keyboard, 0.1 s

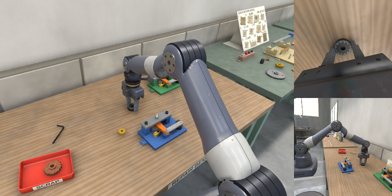R -35 627 779, 0 100 0, 63 0 -78, 47. Base. Camera 641, 3 59 80, 100 -5 0

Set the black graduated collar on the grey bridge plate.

> x10
